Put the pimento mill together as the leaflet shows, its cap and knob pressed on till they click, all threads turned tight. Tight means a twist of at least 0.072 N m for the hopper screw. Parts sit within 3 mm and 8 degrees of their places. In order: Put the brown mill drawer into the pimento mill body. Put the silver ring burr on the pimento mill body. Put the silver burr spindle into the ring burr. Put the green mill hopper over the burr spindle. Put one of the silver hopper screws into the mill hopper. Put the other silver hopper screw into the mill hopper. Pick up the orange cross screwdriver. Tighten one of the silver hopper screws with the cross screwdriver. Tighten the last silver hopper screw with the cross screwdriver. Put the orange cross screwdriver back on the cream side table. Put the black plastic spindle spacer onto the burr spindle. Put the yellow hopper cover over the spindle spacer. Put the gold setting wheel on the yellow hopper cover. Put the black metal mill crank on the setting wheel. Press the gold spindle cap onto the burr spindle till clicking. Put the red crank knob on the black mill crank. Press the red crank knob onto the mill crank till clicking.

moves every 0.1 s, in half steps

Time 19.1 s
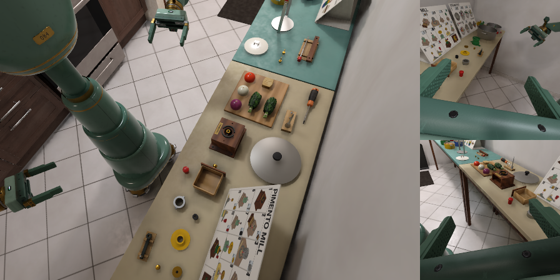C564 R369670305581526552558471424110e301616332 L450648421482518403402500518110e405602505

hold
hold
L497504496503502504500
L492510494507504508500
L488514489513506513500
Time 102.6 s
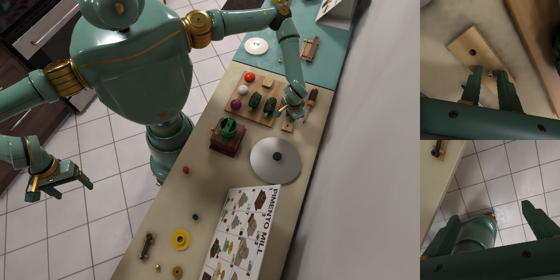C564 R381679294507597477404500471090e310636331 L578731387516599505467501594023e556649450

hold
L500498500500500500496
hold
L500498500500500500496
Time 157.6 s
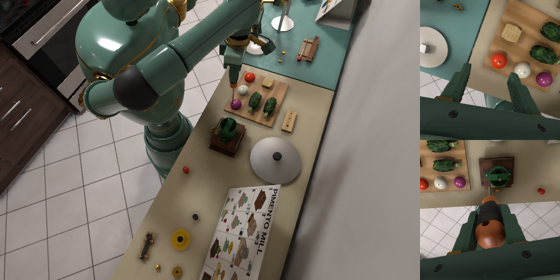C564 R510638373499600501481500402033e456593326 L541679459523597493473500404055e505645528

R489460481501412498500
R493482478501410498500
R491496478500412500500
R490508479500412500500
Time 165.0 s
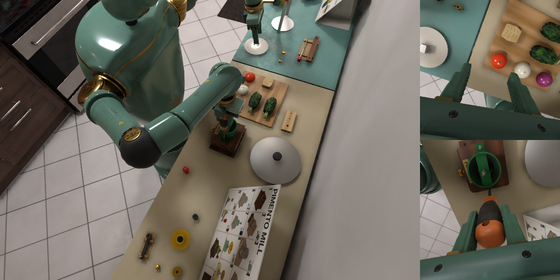C564 R502678356500600498594499467033e454616303 L541679459523597493473500404055e505645528

R498498499500386500500
R498498499500386500500
R500498500500386500500
R500498500502386501500
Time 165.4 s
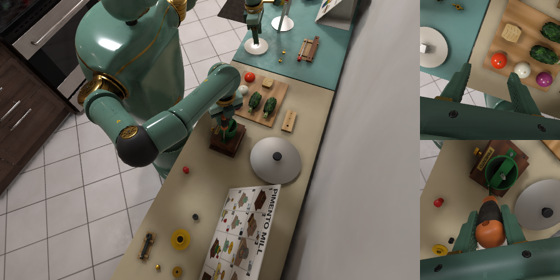C564 R502678356502600499587499550033e453614303 L541679459523597493473500404055e505645528

R500500500502388501500
R498500499500396500500
R497506501500434500500
R499512502500482500500
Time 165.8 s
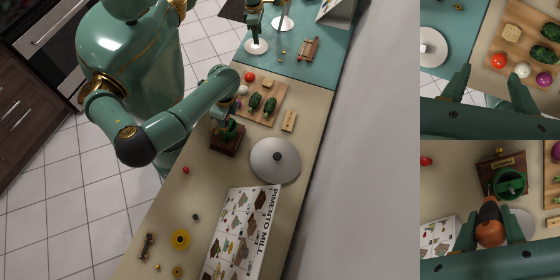C564 R502679356502600500543499590033e452614303 L541679459523597493473500404055e505645528

R500510500500542500500
R498504499500590500500
R498504499500612500500
R500504500500616500500
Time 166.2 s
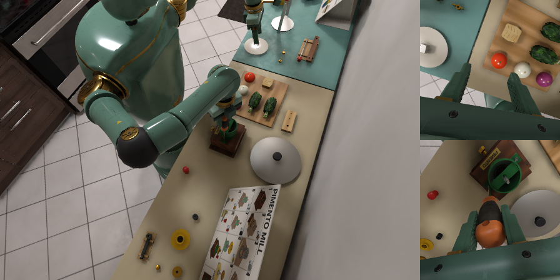C564 R502679356501600499589499546033e453615303 L541679459523597493473500404055e505645529

R500504500500616500500
R498504499498616499500
R498504499498616499500
R500504500500616500500
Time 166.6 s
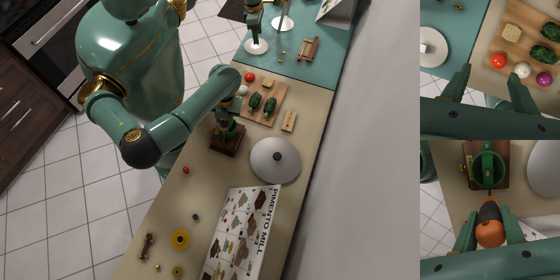C564 R502679356500600498593499463033e454617303 L541679459523597493473500404055e505645529

R500504500500616500500
R500504500500616500500e503508499
R498504499500616500500
R498504499500616500500
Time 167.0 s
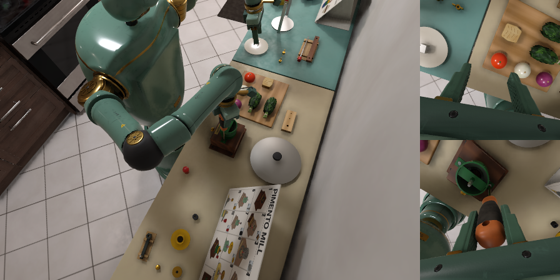C564 R502679356499600499533499406033e455619303 L541679459523597493473500404055e505645528

R500504500499616502500
R500504500499616502500
R497504501497616501500
R498504499500616500500
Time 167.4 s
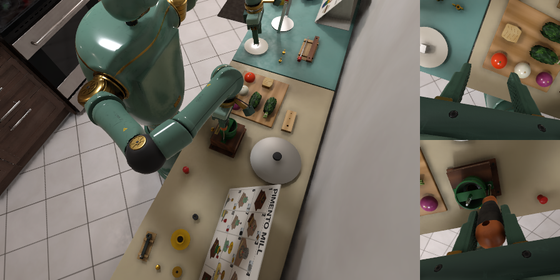C564 R502679356498600500450499413033e455622302 L541679459523597493473500404055e505645528

R498504499500616500500
R498504499499614502500
R500504500499616502500
R498504499499616502500
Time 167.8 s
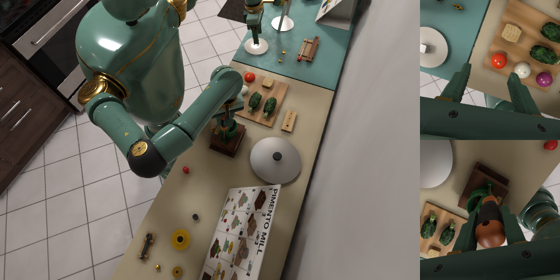C564 R502679356499600501402499481033e455626300 L541679459523597493473500404055e505645528

R498504499500616500500
R498504499500608500500
R498504499502568501500
R500504500502526501500
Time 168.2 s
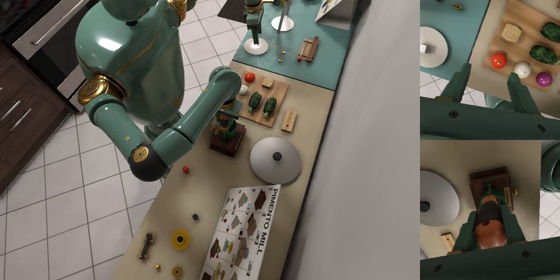C564 R502679356500600502409500541033e455629299 L541679459523597493473500404055e505645528

hold
hold
R497498501
R497492501501494503500
R499490502501454503500
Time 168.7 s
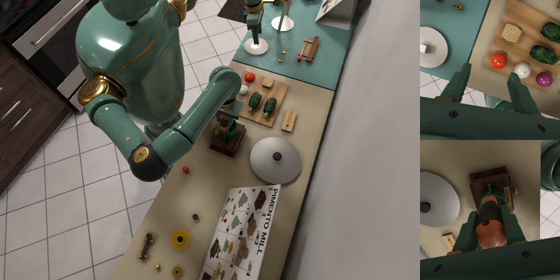C564 R502679356500600502408499539033e455629299 L542679459523597493473500404055e505645528

R499492502500410500500
R500496500501390498500
R498498499500388500500
R498498499500388500500
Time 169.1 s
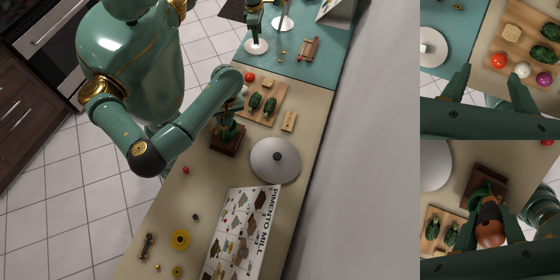C564 R502678356498600501406498466033e455625301 L541679459523597493473500404055e505645528

R498498499501386498500
R500498500503386499500
R500498500500386500500
R499498502500386500500
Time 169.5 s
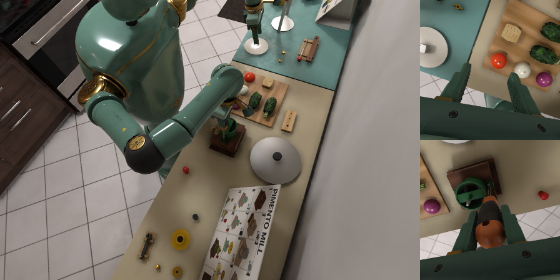C564 R502678356498600500464499407033e455621302 L541679459523597493473500404055e505645528

R497498501500386500500
R498498499503386499500
R498500499503386499500
R498498499500388500500
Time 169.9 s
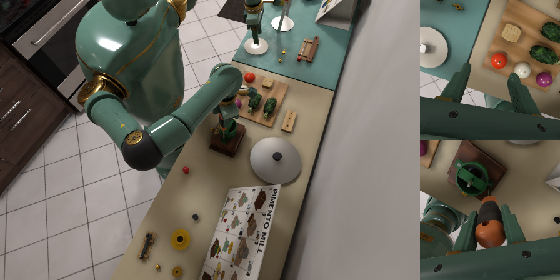C564 R502678356499600499547499412033e454618303 L541679459523597493473500404055e505645528

R500498500500388500500
R500498500500386500500
R500498500502386501500
R498498499502386501500
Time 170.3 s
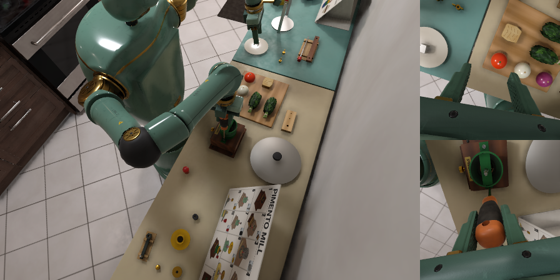C564 R502678356500600498597499477033e454615303 L541679459523597493473500404055e505645528

R500500500500386500500
R500498500501388498500
R499498502500386500500
R498498499500386500500
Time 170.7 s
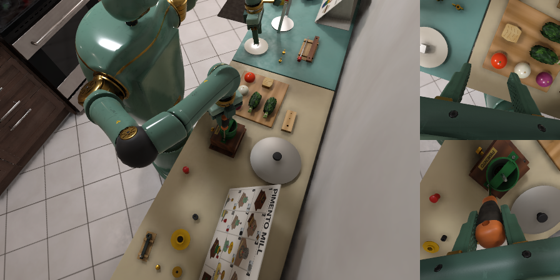C564 R502678356502600499581499559033e453614303 L541679459523597493473500404055e505645528

R498500499500394500500
R500506500502434501500
R499512502500484500500
R499510502500544500500
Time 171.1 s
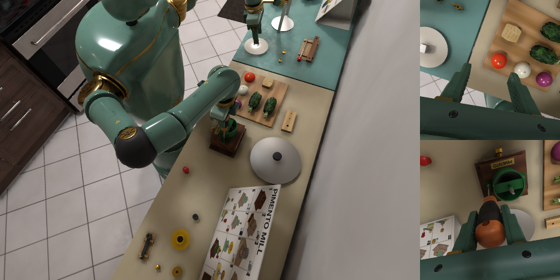C564 R502679356502600500544499590033e452614303 L541679459523597493473500404055e505645528

R499506502500590500500
R500504500500610500500
R500504500500616500500
R498504499500616500500
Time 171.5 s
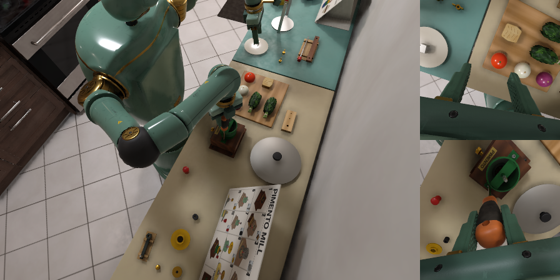C564 R502679356501600498593500536033e454615303 L541679459523597493473500404055e505645528

R498504499500616500500
R498504499500616500500
R498504499498616499500
R500504500498616499500
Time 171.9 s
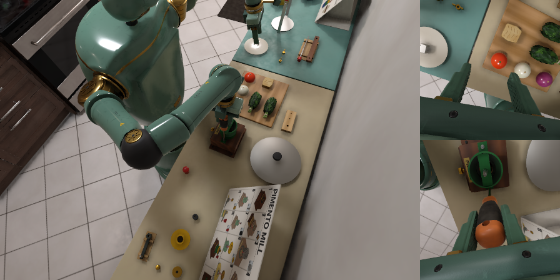C564 R502679356500600498589499454033e454617303 L541679459523597493473500404055e505645528

R500504500500616500500
R498504499500616500500
R498504499500616500500
R498504499500616500500
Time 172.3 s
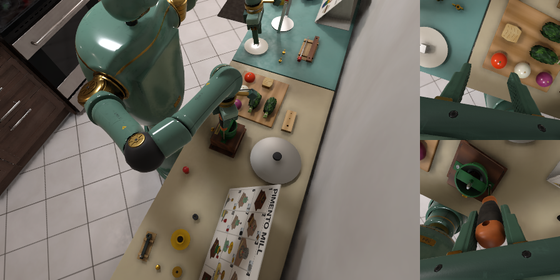C564 R502679356499600499523499403033e455620302 L541679459523597493473500404055e505645528

R500504500499616502500
R500504500499616502500
R498504499499616502500
R498504499500616500500
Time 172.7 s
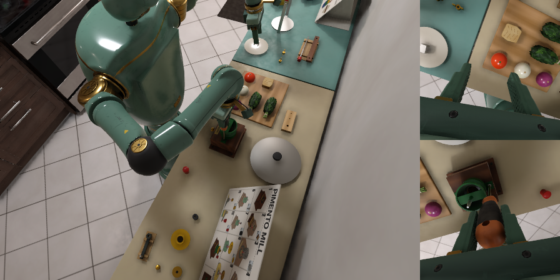C564 R502679356498600500441499419033e455624301 L541679459523597493473500404055e505645528

R498504499499616502500
R498504499499616502500
R498504499499616502500
R498504499499616502500
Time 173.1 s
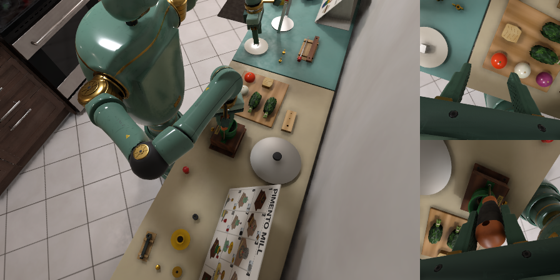C564 R502679356499600502400499491033e456628300 L541679459523597493473500404055e505645528

R498504499499608502500e500518496
R498504499500568500500
R498504499500526500500
hold
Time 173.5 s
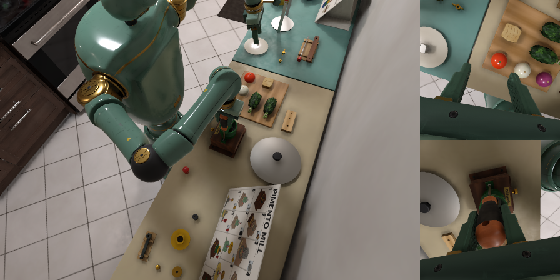C564 R502679356500600502409500541033e456630299 L541679459523597493473500404055e505645528

hold
R498498499
R498494499502494501500
R498490499501454503500
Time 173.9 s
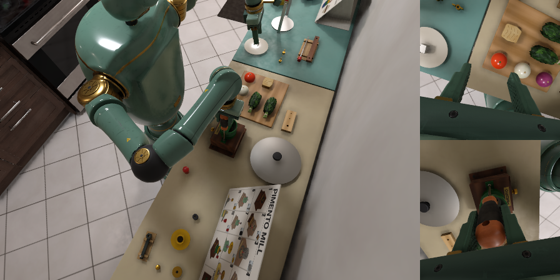C564 R502679356500600503407499536033e455630299 L542679459523597493473500404055e505645529

R499490502502410501500
R499494502500390500500
R500498500501386498500
R500500500501386498500
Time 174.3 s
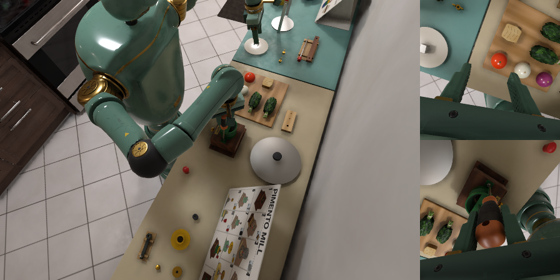C564 R502678356498600501410499456033e455626300 L541679459523597493473500404055e505645529

R498498499501386498500
R497498501500388500500
R499498502500386500500
R499498502500386500500
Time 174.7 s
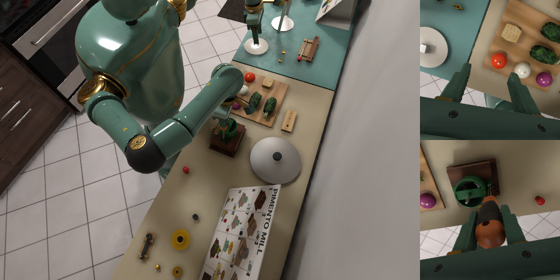C564 R502678356497600499474498403033e455622302 L541679459523597493473500404055e505645528

R498498499500386500500
R498500499502388501500
R500498500503388499500
R500498500503386499500
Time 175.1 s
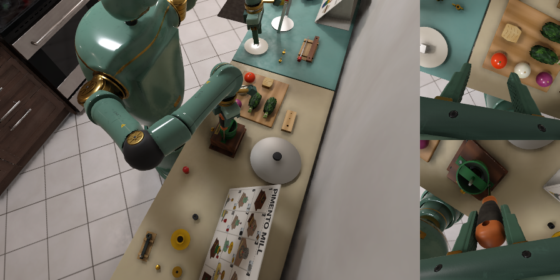C564 R502678356499600498556499417033e455618303 L541679459523597493473500404055e505645528

R498498499500386500500
R498498499500386500500
R498498499500386500500
R500498500500386500500
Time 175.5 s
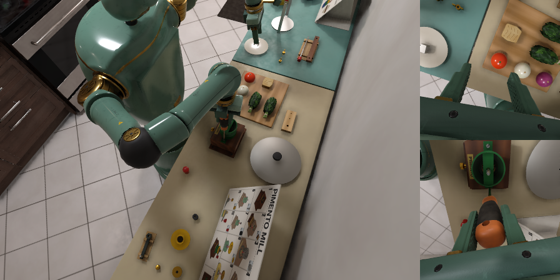C564 R502678356501600497599499488033e454616303 L541679459523597493473500404055e505645529

R500500500502386501500
R500500500502386501500
R498498499500386500500
R497498501500388500500
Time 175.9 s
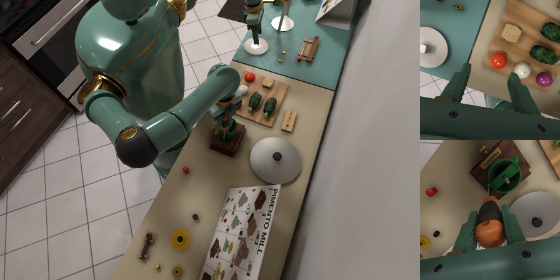C564 R502678356502600499574499567033e453614303 L541679459523597493473500404055e505645529

R499500502500396500500
R500506500500434500500
R498512499500484500500
R498510499500544500500
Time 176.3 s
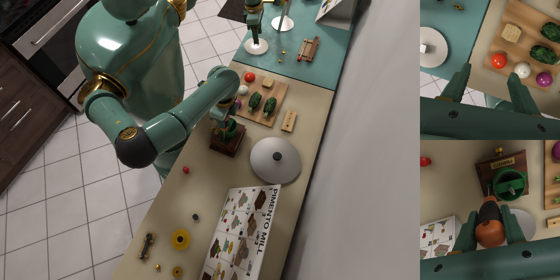C564 R502679356502600500548499588033e452614303 L541679459523597493473500404055e505645529

R500504500500590500500
R500504500500610500500
R500504500500614500500
R500504500500616500500
